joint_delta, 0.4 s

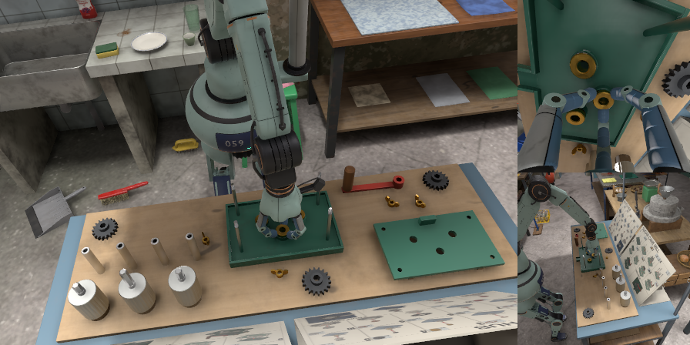R joints -9 29 108 -1 35 26, 456 76 48, 1 1 -100, 96 -27 1, 26, tips 0 -21 146, 18 10 145, -19 10 146. Torso joints 277. Base. Camera 954 20 795, -68 2 -74, 11 99 -8

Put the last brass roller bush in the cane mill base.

R500497501500502500508t500497500i503502500m497502500 B500500500
